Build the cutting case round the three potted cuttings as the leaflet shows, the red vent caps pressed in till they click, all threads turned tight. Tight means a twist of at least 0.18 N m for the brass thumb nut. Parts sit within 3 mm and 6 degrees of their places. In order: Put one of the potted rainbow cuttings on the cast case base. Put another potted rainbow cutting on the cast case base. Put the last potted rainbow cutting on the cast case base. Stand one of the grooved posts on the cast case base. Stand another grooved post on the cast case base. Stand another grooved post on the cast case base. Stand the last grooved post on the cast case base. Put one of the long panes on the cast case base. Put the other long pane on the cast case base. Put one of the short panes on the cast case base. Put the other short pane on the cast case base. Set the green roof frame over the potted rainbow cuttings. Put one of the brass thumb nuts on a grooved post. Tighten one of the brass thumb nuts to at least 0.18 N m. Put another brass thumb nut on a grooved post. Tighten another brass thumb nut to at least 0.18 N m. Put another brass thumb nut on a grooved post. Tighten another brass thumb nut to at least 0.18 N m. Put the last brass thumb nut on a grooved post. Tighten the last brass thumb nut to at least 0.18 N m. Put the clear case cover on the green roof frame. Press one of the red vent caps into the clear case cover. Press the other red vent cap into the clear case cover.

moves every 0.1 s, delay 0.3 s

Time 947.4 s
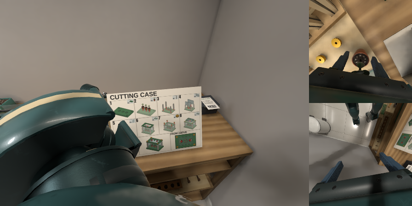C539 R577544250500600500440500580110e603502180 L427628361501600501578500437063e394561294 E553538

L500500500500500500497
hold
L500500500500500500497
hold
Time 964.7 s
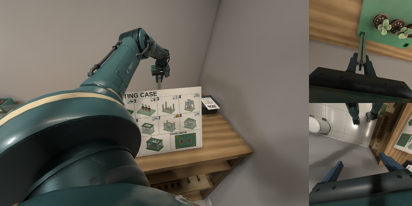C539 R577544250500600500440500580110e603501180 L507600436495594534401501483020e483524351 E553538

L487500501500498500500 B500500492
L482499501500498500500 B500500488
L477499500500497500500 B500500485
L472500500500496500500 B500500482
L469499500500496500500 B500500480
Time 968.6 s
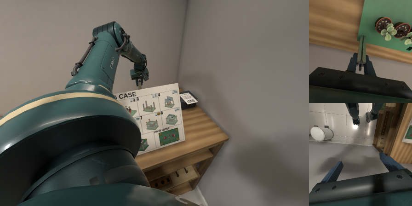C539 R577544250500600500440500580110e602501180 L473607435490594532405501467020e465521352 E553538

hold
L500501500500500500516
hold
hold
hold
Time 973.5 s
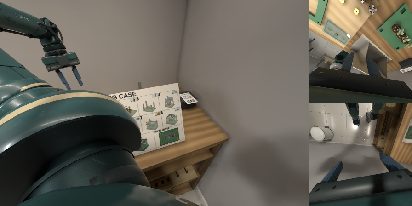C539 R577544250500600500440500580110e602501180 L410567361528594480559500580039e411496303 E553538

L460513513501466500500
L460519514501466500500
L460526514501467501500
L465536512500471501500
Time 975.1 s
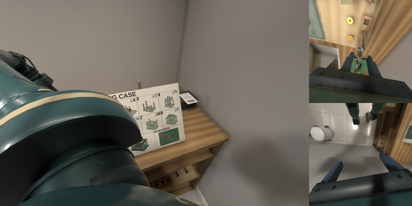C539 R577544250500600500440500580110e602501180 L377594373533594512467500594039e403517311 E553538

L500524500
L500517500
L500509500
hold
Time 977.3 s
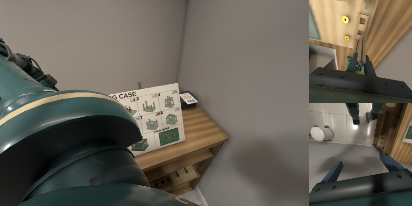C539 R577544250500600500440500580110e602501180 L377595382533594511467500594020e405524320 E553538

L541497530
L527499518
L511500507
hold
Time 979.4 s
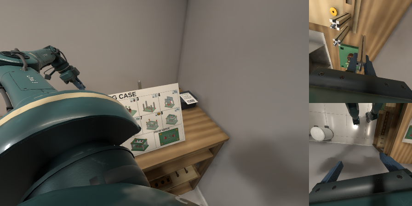C539 R578544250500600500440500580110e603501180 L394594399532594511467500594020e407534325 E553538

L505493502
L511487506
L524488514
L537494521e508502510
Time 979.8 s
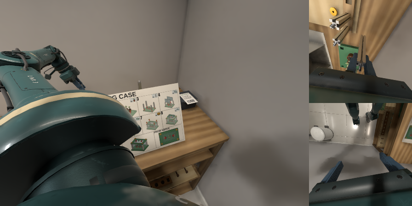C539 R578544250500600500440500580110e603501180 L395593400533594511467500594020e407533325 E553538

L545502525
L545507526
L541515524
L536520521
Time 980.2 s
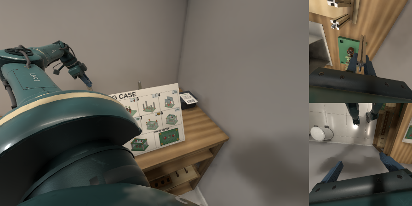C539 R577544250500600500440500580110e602501180 L408590407532594511467500595020e410534329 E553538

L523522513
L509519505
L501511501
hold
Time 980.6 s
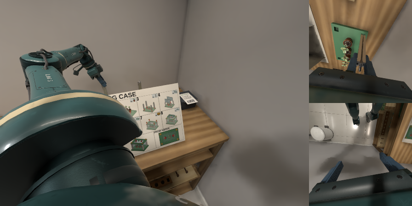C539 R577544250500600500440500580110e602501180 L423597415532594511467500595020e416538336 E553538

hold
hold
hold
L499503499
L499506498
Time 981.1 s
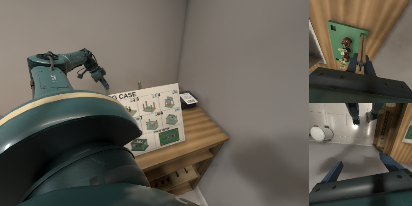C539 R577544250500600500440500580110e602501180 L423600416532594511467500594020e417539336 E553538

L500508498
L500506499501500500500
L500505499
L500504500
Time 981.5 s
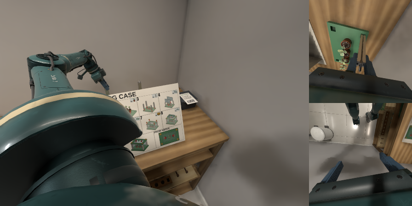C539 R578544250500600500440500580110e603501180 L423602415532594511467500594020e417539336 E553538

L500504500
L500504500
hold
hold
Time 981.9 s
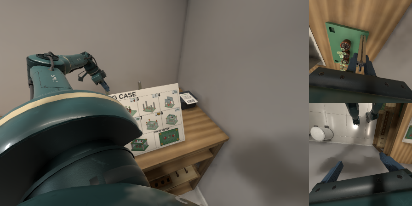C539 R577544250500600500440500580110e603501180 L423604415533594512467500595020e417539336 E553538

L500500500
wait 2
L499503500
L499505500
L500507500
L500506500
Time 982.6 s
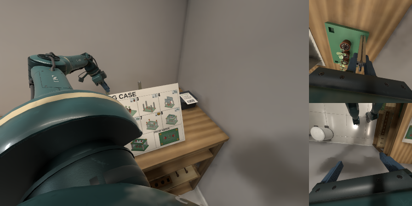C539 R577544250500600500440500580110e603501180 L423605415533594512467500594020e417539336 E553538

L500504500
hold
hold
hold
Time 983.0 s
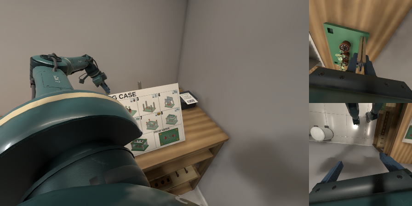C539 R577544250500600500440500580110e603501180 L423608415533594512467500594020e418540337 E553538

L499501500500500500516
hold
hold
hold
L501500500
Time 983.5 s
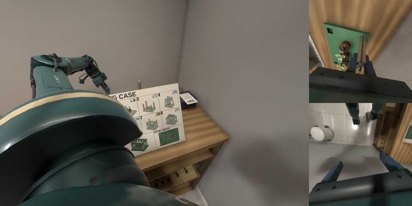C539 R577544250500600500440500580110e602501180 L423608415533594512467500594029e418540337 E553538

hold
hold
hold
L500490500
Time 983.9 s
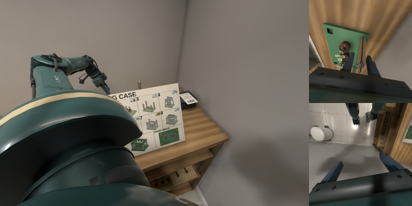C539 R577544250500600500440500580110e602501180 L423608415533594512467500594036e418540337 E553538

L499478499
L496467496
L491462490500500500503
L480468478e479483476
L470477467e473484467
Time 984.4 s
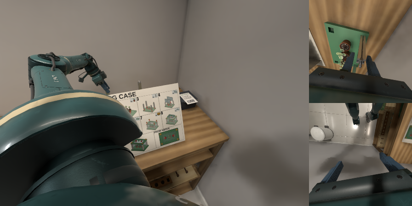C539 R577544250500600500440500580110e602501180 L423602415532594512467499594036e416537335 E553538

L464486460
L463491458
L463494458
L463496458500500499500
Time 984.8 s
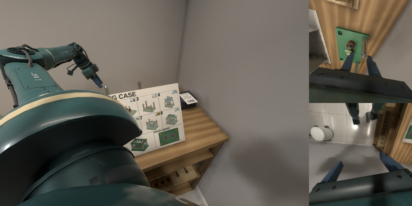C539 R578544250500600500440500580110e603501180 L412590403532594512467499594039e406530323 E553538

L463499459
L465504461e487500469
L474509471e491504477
L484513482499500500500e494508488
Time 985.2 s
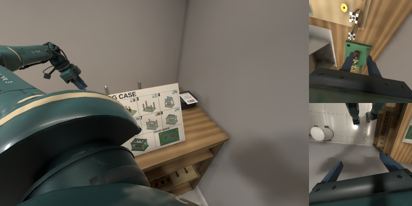C539 R577544250500600500440500580110e602501180 L396588385533594513467499594039e398525307 E553538

L493510492e498504496
hold
hold
hold
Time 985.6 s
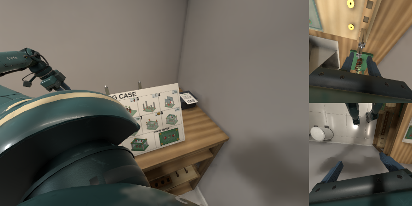C539 R577544250500600500440500580110e602501180 L389592377533593512467499594039e395527301 E553538

hold
hold
L500499501
hold
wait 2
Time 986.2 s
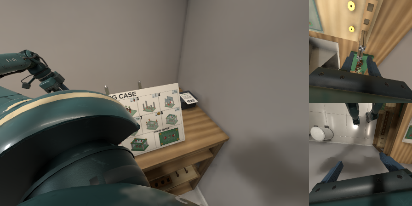C539 R577544250500600500440500580110e602501180 L388592376533594512467500594039e395527301 E553538

L500510500
L499520501499501500500
L499529501
L500530501
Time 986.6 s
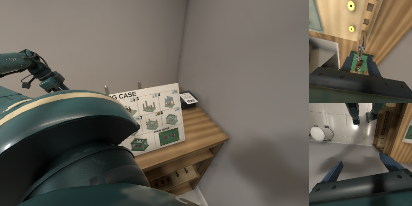C539 R577544250500600500440500580110e602501180 L388595377533594512467500594039e395527301 E553538

L500525500
L500517500
L500509499
hold
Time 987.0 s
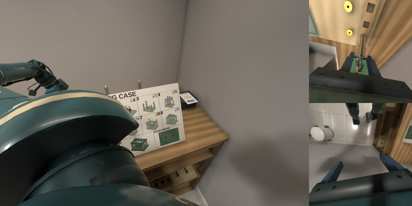C539 R577544250500600500440500580110e602501180 L388605377534594511468501595039e395532304 E553538

hold
L500500500500500500461
hold
hold
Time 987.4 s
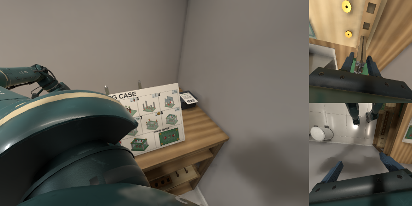C539 R577544250500600500440500580110e602501180 L388607377533594511468501595039e395533304 E553538

hold
hold
hold
hold
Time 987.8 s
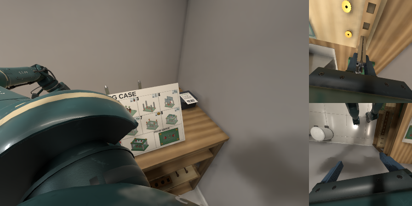C539 R577544250500600500440500580110e602501180 L388607377533594511468500595020e395533304 E553538

hold
L500491500
L500482499
L504475495e498489488
L511473489
L524478478
L536486469
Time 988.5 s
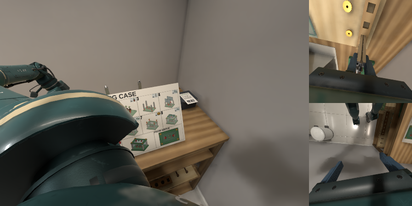C539 R577544250500600500440500580110e602501180 L388603376533594511468501595020e395530302 E553538

L547493472
L553496483e501485481
L556499499
L556499511
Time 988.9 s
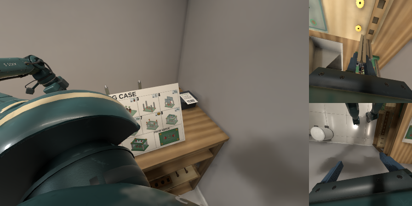C539 R577544250500600500440500580110e603501180 L400595367533594511468500595020e394521289 E553538

L556499518
L555498522e508497529
L554498525501500500500e509501533
L552498528
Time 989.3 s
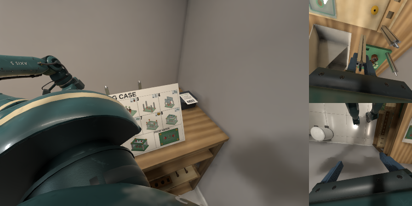C539 R578544250500600500440500580110e603501180 L422594367533594511468501595020e396517293 E553538

L551499529
L551499529
L550499529e517514540
L550499530
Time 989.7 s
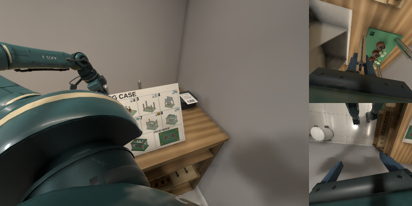C539 R577544250500600500440500580110e603501180 L444593378532594511468500595020e401517308 E553538

L550501531
L550503530
L549506528
L544510526
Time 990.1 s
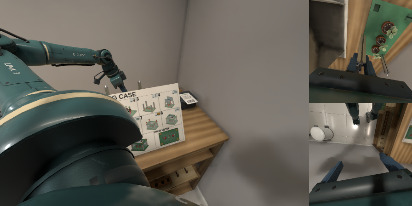C539 R577544250500600500440500580110e603501180 L465593390532594511468500595020e410524325 E553538

L530515518
L516517510
L505511503
hold
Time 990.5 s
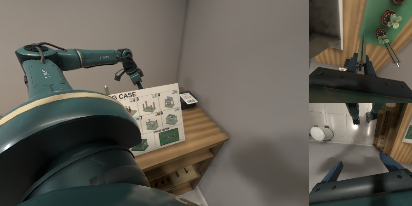C539 R577544250500600500440500580110e602501180 L484596401532594511468500595020e420537339 E553538

hold
hold
L499504500500500499500
L497508500
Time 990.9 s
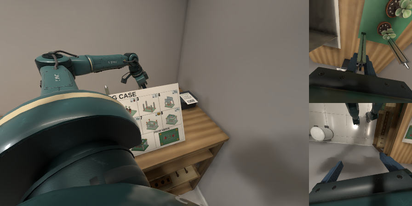C539 R577544250500600500440500580110e603501180 L487600403532594511468500595020e421539340 E553538

L497508500
L499506500
L500506500
L500506499
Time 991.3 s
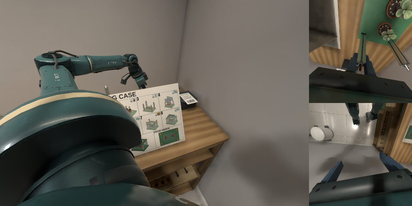C539 R578544250500600500440500580110e603501180 L486602403533594511468500595020e421538339 E553538

hold
hold
hold
L500502500
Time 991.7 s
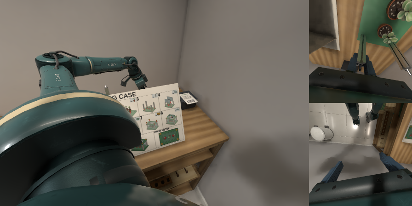C539 R577544250500600500440500580110e602501180 L486605403533594511468500595020e421539340 E553538

L500505500
L500507500
L500506500
L500504500
hold
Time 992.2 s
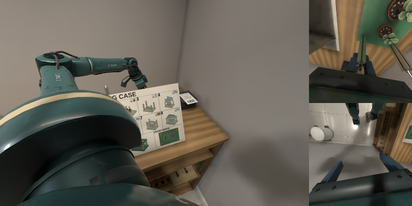C539 R577544250500600500440500580110e603501180 L486606403533594511468500595020e421539340 E553538

hold
L500501500500500500516
hold
hold
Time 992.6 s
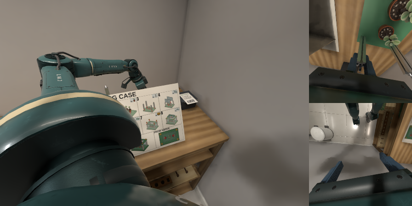C539 R577544250500600500440500580110e603501180 L486607403533594511468500595020e422539340 E553538

hold
hold
hold
L500489500
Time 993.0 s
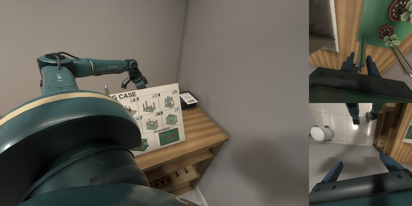C539 R577544250500600500440500580110e603501180 L486607403533594511468500595036e422539340 E553538

L499478500
L493467498500503500500
L485465495499508500500
L469470491500517500500e486483486
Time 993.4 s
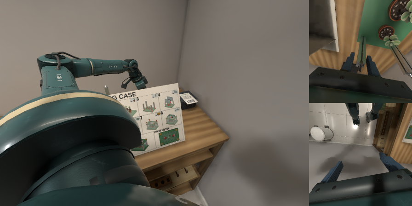C539 R577544250500600500440500580110e602501180 L486605403533594511468500595036e421538339 E553538

L455481487500524500503e483482482
L447489484500527500500e483484481
L446492484499528500500
L445494483499529500500
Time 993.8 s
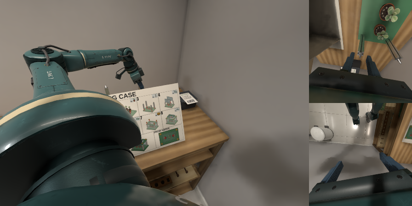C539 R577544250500600500440500580110e602501180 L477592400534594506484500599037e415531334 E553538

L445495484500529500500
L444496483500529501500
L444497483500530501500
L444498484500530500500
